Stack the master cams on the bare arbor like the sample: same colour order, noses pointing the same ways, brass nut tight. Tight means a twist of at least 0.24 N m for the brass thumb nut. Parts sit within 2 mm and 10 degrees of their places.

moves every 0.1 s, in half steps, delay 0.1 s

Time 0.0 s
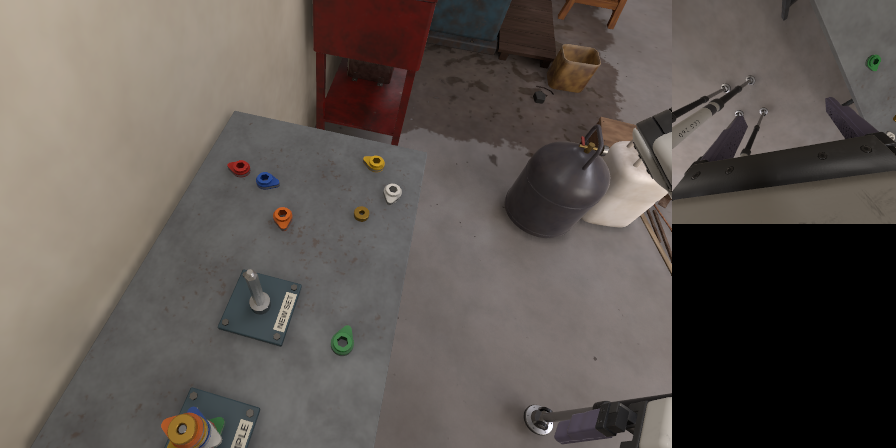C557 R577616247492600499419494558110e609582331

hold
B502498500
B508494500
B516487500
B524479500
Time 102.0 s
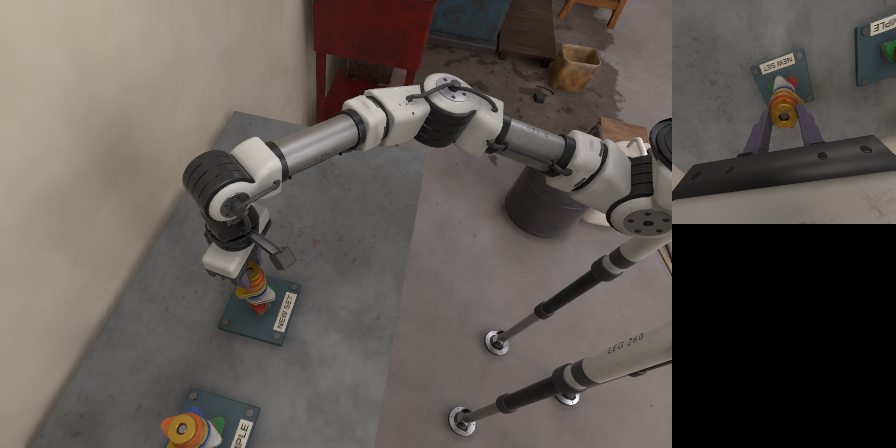C557 R471650316500600500449500414035e545603367

R500500500500614500500
R500500500501614502500
R500500500501616502500
R500500500500616500500
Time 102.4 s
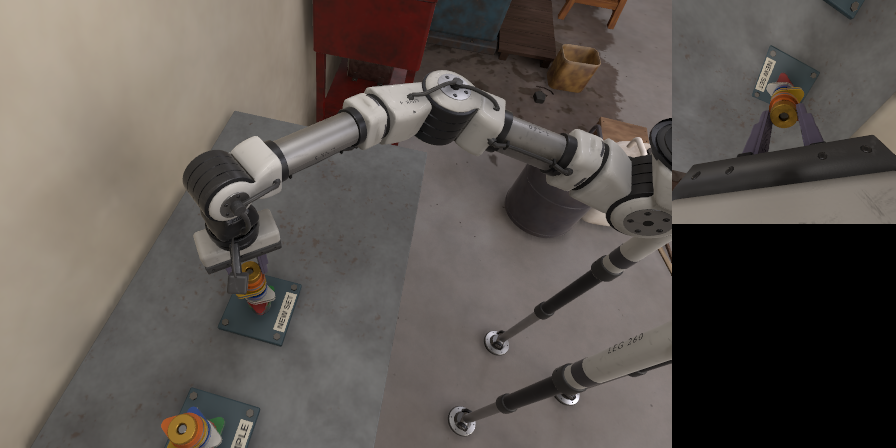C557 R471650316500600500403500477035e545602367

R500500500500614500500
R500500500500614500500
R500500500501614502500
R500500500501616502500
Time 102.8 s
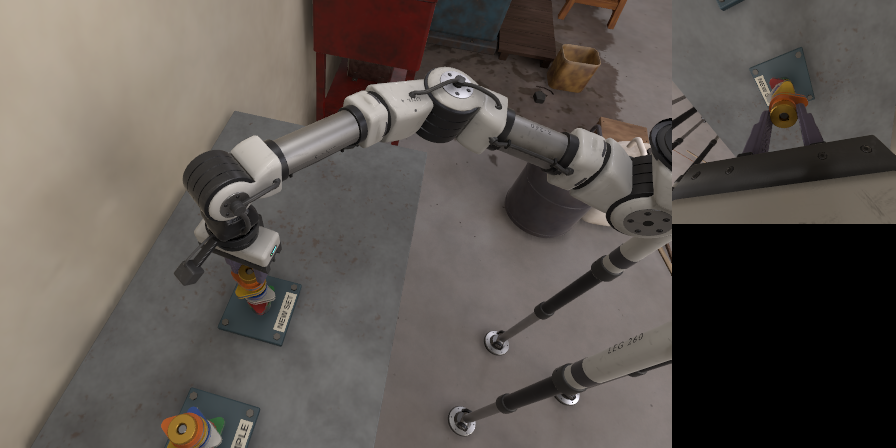C557 R471650316500600500416500554035e545600367

R500500500501616502500
R500500500501614502500
R500500500501614502500
R500500500500614500500
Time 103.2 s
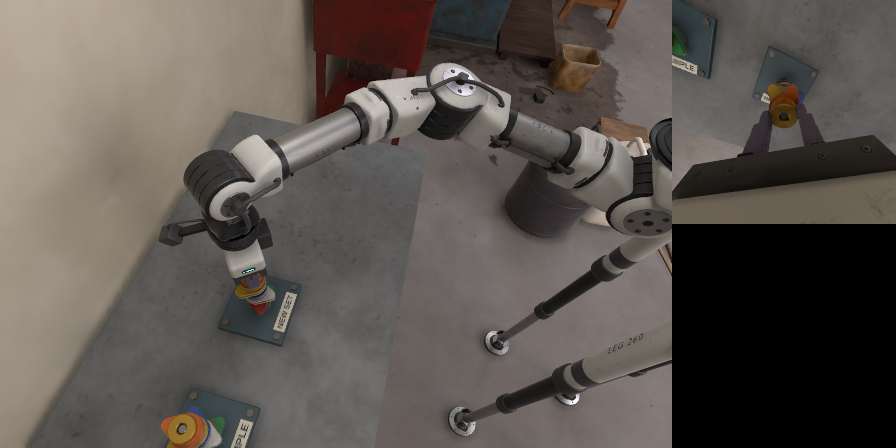C557 R471650316500600500470500595035e546599367

R500500500500616500500
R500500500500616500500
R500500500500614500500
R500500500500614500500
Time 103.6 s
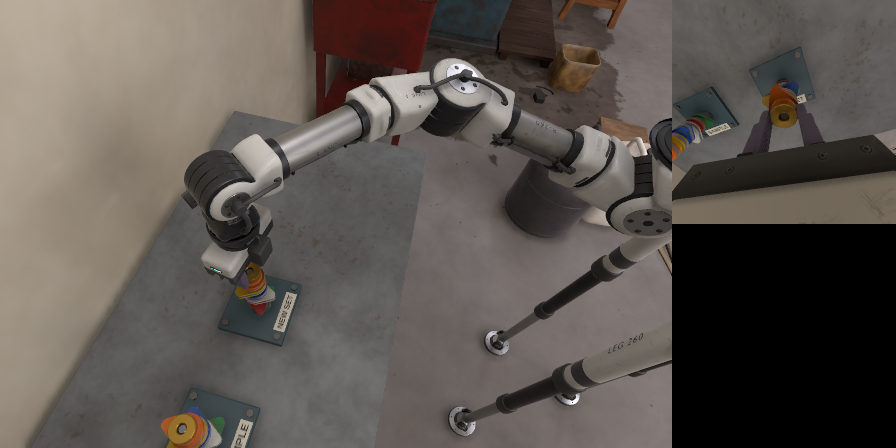C557 R471650316500600500548500588035e546597367

R500500500500612500500
R500500500500596500500
R500500500500576500500
R500500500500564500500
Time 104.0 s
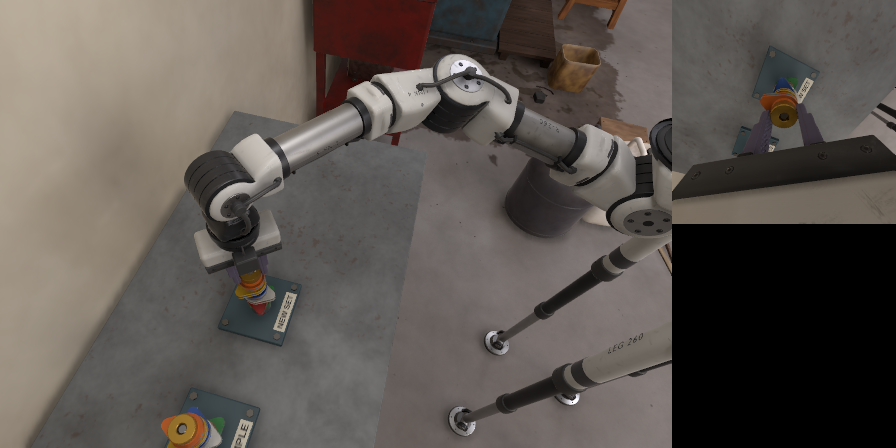C557 R471650316500600500595500530035e547595366

R500500500500562500500
R500500500500564500500
R500500500500564500500
R500500500500564500500
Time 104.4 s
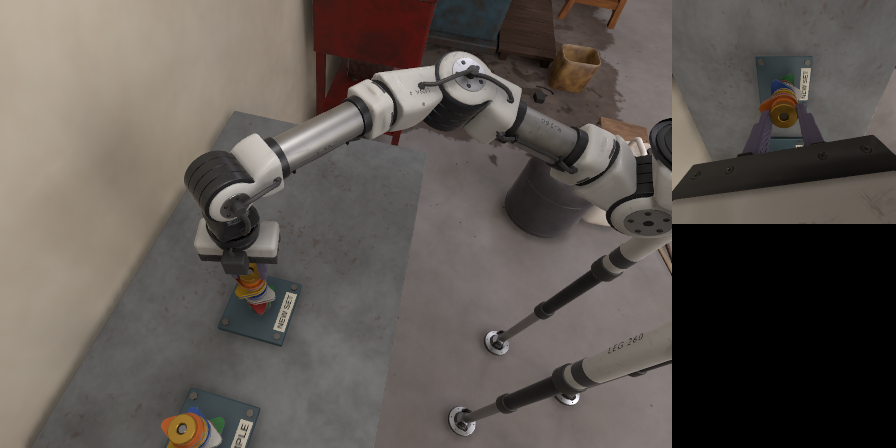C557 R471650316500600500599500488036e547593366

R500500500500560500500
R500500500500542500500
hold
hold
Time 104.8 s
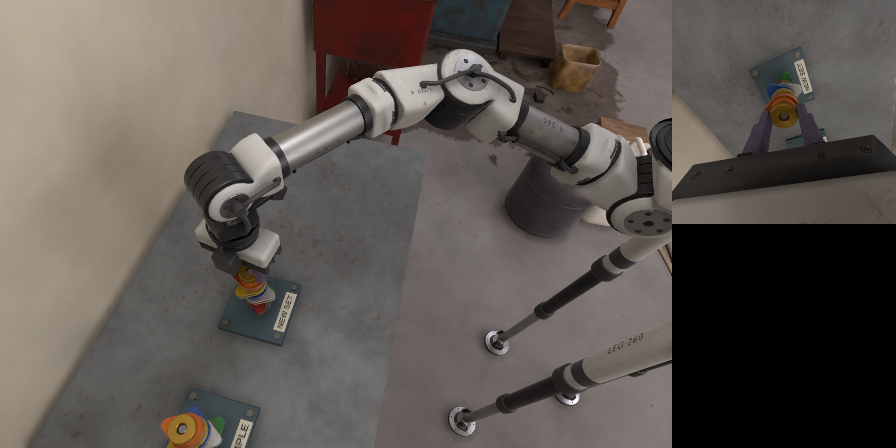C557 R471650316500600500592500460035e547592365

hold
R500500500500502500514
R500500500500502500510
hold
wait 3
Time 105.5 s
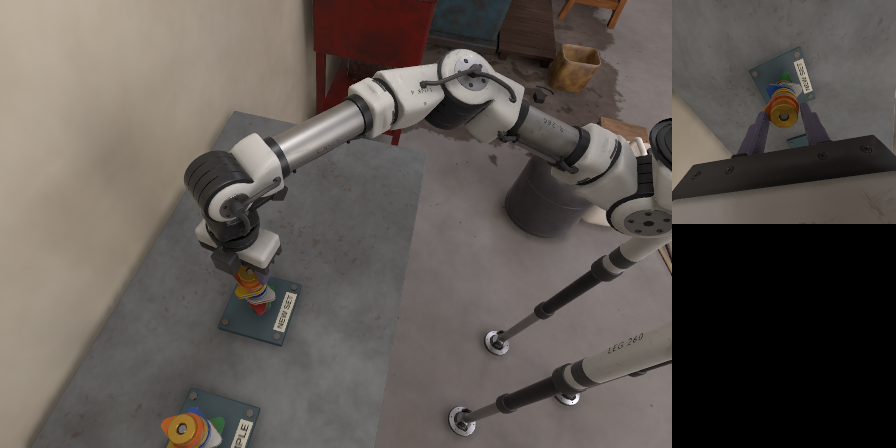C557 R471650316500600500592500460045e547592365

R500500500500476500500
R500500500500434500500
R500500500500424500460
R498500501500454500460
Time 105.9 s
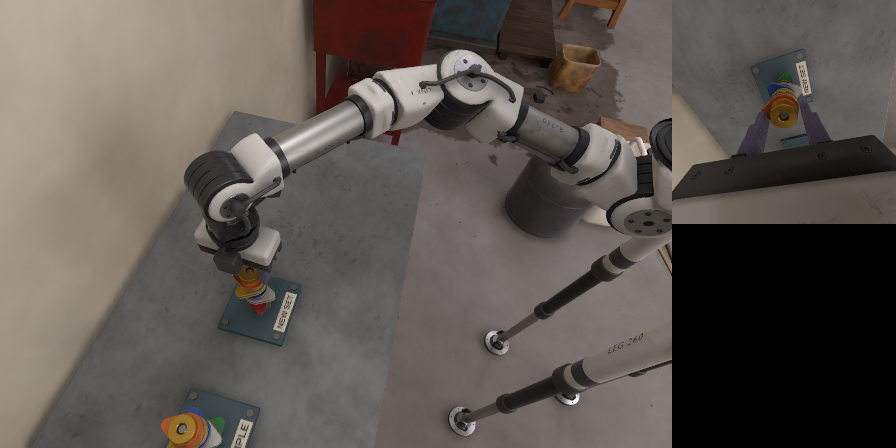C557 R471650316500600500599500486045e547593366

R500498500500486500460
R500500500
hold
R500500500500500500464
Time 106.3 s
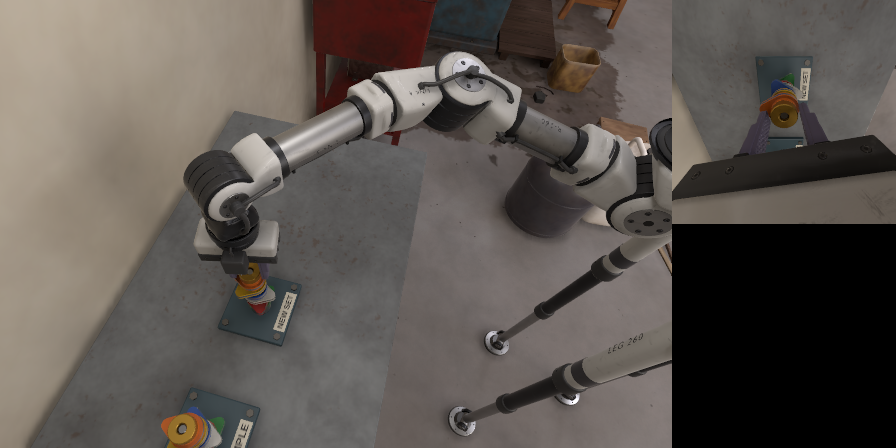C557 R471650316500600500600500499035e547594366

hold
hold
R500500500500520500500
R500500500500556500500
R500500500500584500500
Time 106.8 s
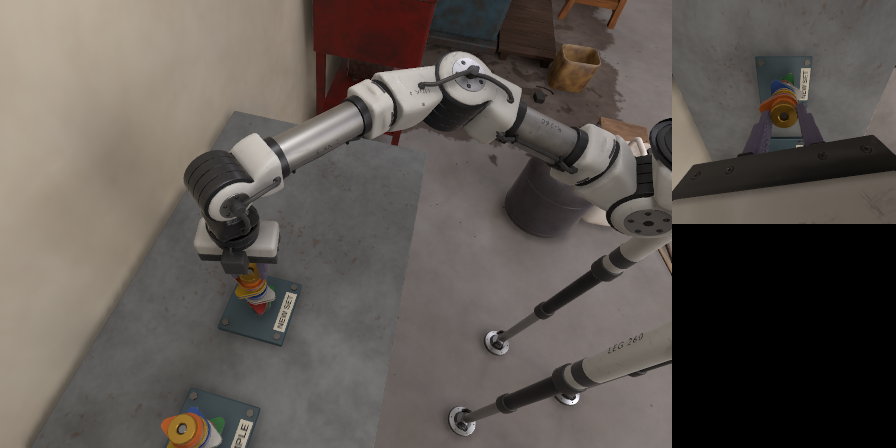C557 R471650316500600500600500490035e547593366

R499500498500596500500
R500500500500578500500
R500500500500542500500
R500500500500514500500
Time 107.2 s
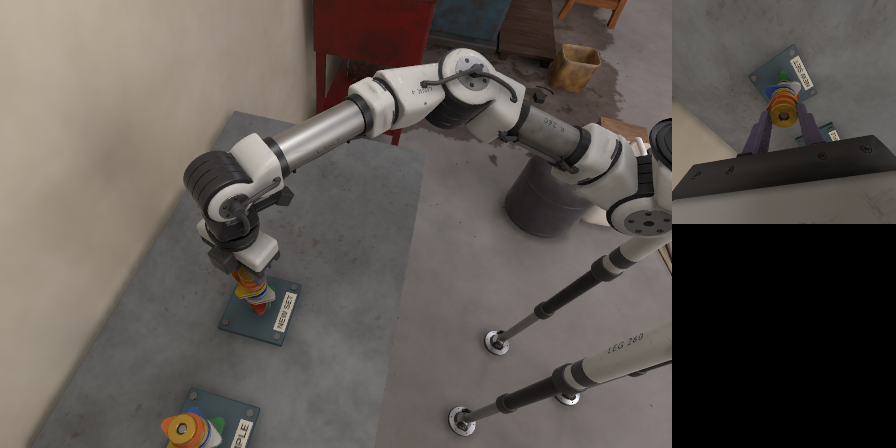C557 R471650316500600500579500439035e547591365

hold
hold
R500500500500502500521
hold
hold
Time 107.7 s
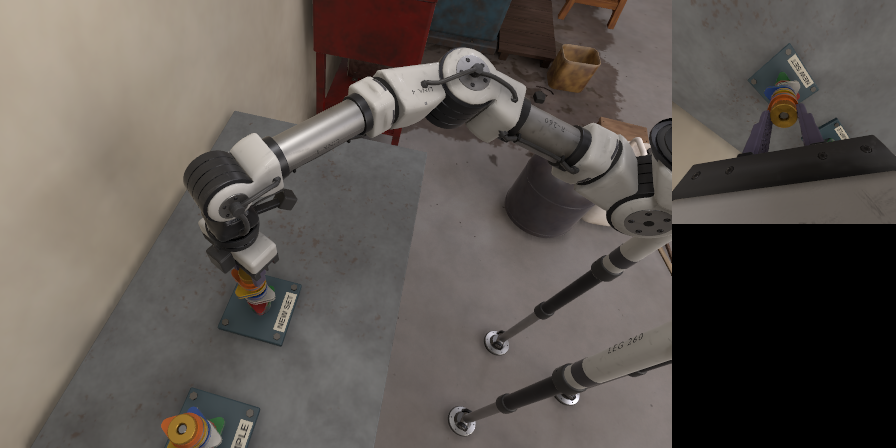C557 R471650316500600500578500438035e547591365

hold
hold
hold
R500486500500500500505
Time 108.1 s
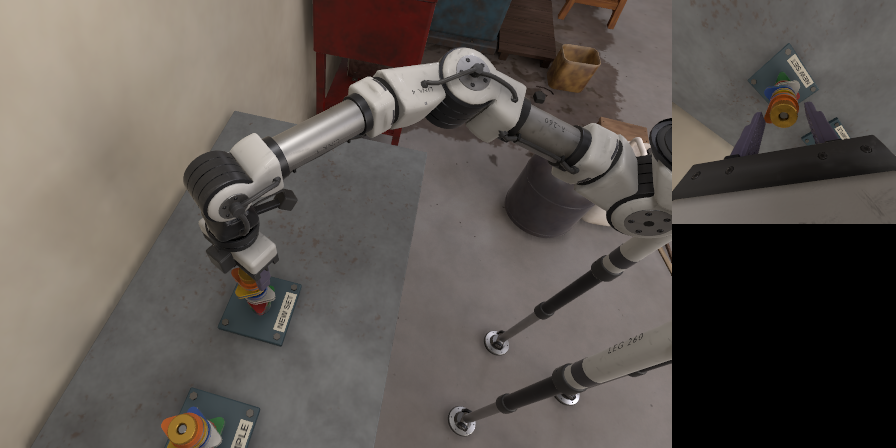C557 R471650316500600500578500437056e547591365

R500460500
R514436503500494500509
R538426504500484500500
R562436510500474500507
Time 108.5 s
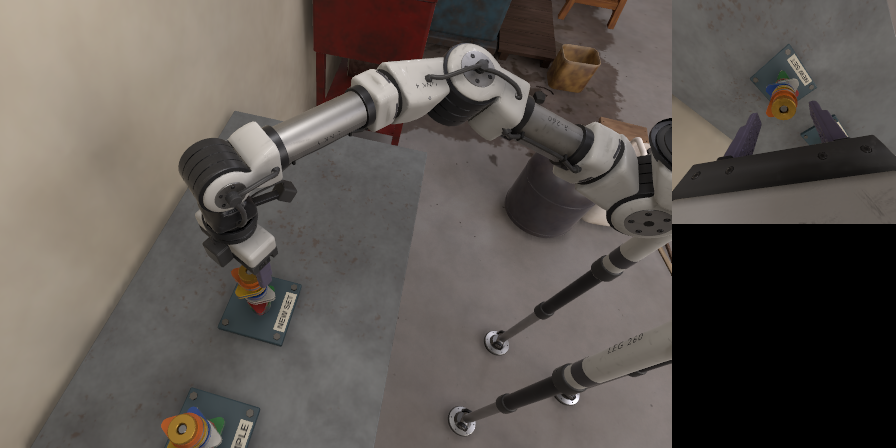C557 R471643316500600500579500438070e548588364

R576454512500466500500e539468564
R576470512500468500503e532486565
R562480510499472498500e525500552
R541488505499482498500e513506532
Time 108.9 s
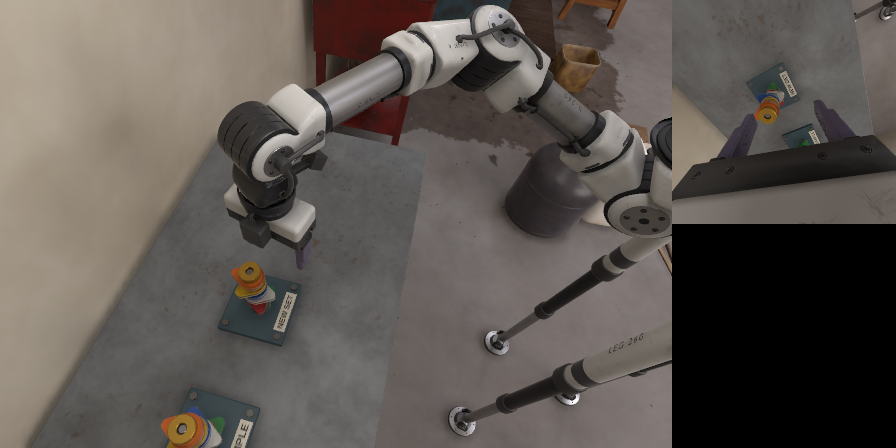C557 R487633319499600500590501457080e557581378

hold
R504500500
hold
hold
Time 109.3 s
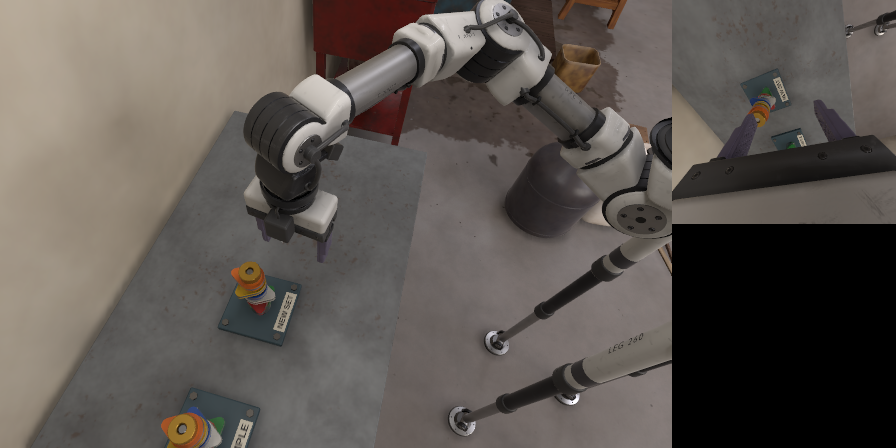C557 R490631319500600500593500463080e558582380

hold
hold
hold
hold
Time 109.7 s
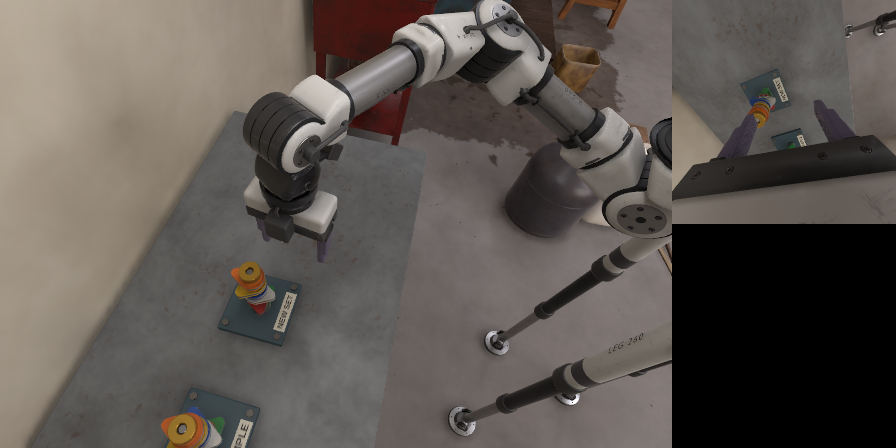C557 R490632319500600500593500463080e557582380

hold
hold
hold
hold
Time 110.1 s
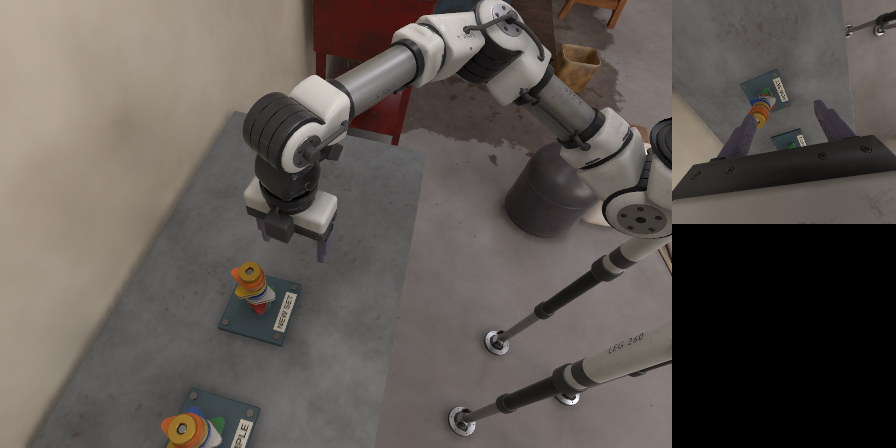C557 R490632319500600500593500463080e557582380

done
